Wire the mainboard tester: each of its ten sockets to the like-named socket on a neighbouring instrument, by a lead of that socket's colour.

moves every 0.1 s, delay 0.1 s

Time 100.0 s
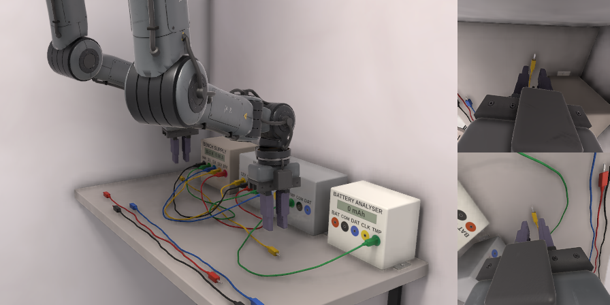C514 R523604503504600491408500460022e477525435 L465604629499599511591496542022e413523554

R499507502500499500500 L501507498
R497515504500497500500e501499505 L502515498500500499500
R497522504500496500500 L502522498
R498525503500496500500 L502524498501500499500
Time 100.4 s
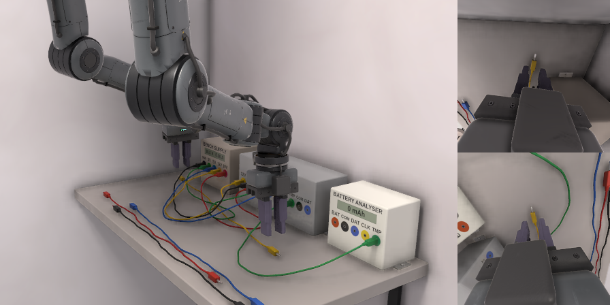C514 R522612505505599491410500456022e477525437 L466612628500599511591495542022e414523556

R498520503 L502520499
R499513501 L500513500
R501508499 L501508501
R500505499500500500478 L501506501500500499478
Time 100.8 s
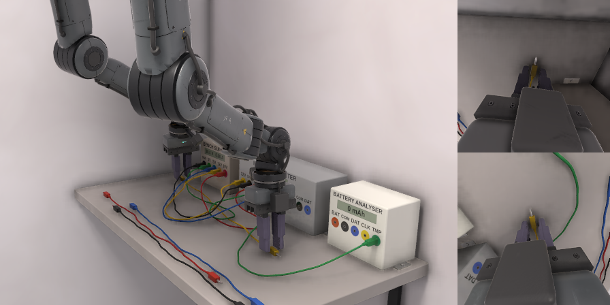C514 R522617505504600491411500455022e477524441 L466617628501599511591495542022e416522558

R500503500 L500503500
hold
hold
hold
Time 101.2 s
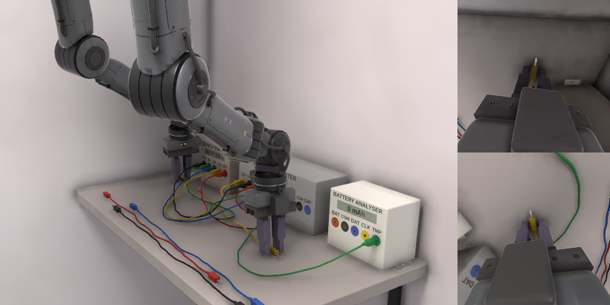C514 R522618505505600491411500455011e477524441 L466618628502599512591494542012e416522558

hold
R500499500 L500499500
R499492502 L498491499
R498483504 L496480497
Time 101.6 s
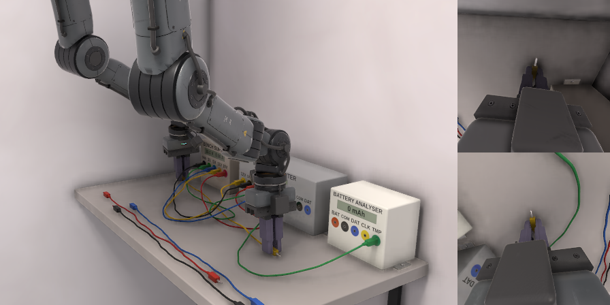C514 R522615506505600491411500454010e477524441 L466615628502599512591494542010e415522557

R498468507500499500500 L495465493
R500457507500496500500 L496452487
R507463500500485500500 L504451474
R514475492499473500500 L515459459500503501500
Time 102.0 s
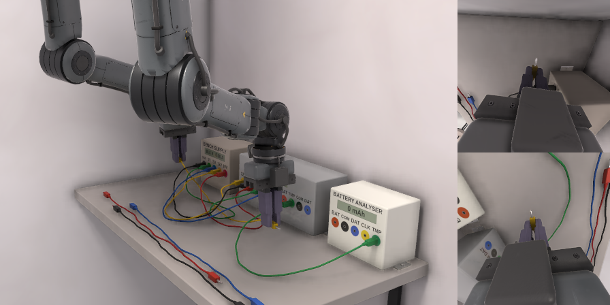C514 R522601508506600492416501445010e479525435 L465597621502599512591493542010e409525545

R519485485499468500500 L526475448500514501500
R521493484500468500500 L534489444500525501500
R521498483500468501500 L537497442500530502500
R522499482500468500500 L538500442500532502500
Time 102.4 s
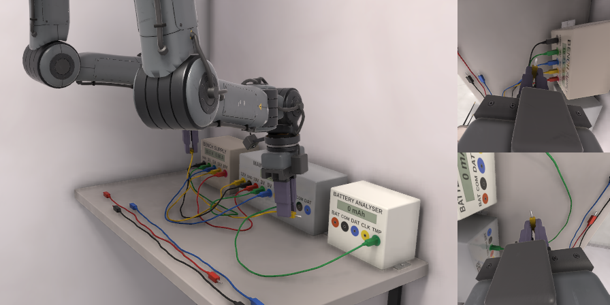C514 R531597501509600495453500412010e481525427 L478590597503599512599496511010e404525539

R522500483500468500500 L538500443499533501500
R522501483500468500500 L537500442499532501500
R523500483500468500500 L538500443500532501500
R522501484500468500500 L538501443500532501500
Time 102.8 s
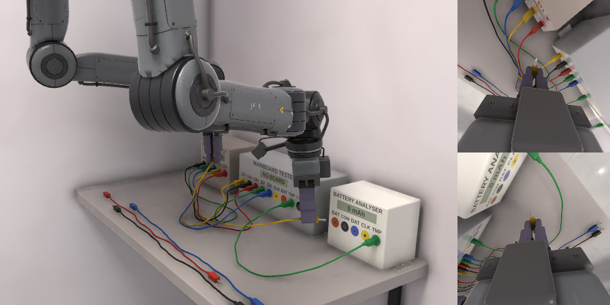C514 R541597493510599500501500400010e481525423 L495590571506599510592498461010e406525542

R523503486500468500500e510499497 L539504444500532501500e527500510
R524506489500469500500 L539508448500531501500e534499511
R524509493500473500500 L538518462499528501500e539497511
R522512497500480501500 L534526475499522501500
